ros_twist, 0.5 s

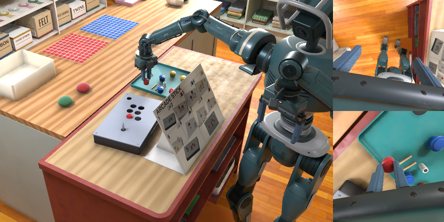R 185 -755 70, 0 -1 -100, -100 6 0, 22. L 389 149 426, 0 0 -100, 0 -100 0, 110. Base. Camera 1182 581 1114, -52 -61 -60, -77 64 2

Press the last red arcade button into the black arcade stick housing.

right_twist: {linear: {x: 0.103, y: 0.172, z: 0.093}, angular: {x: 0.00, y: 0.00, z: 0.00}}
right_gripper: {position: 0.012}
left_twist: {linear: {x: 0.000, y: 0.000, z: 0.000}, angular: {x: 0.00, y: 0.00, z: 0.00}}
left_gripper: {position: 0.110}
cmd_vel: {linear: {x: 0.000, y: 0.000}, angular: {z: 0.000}}
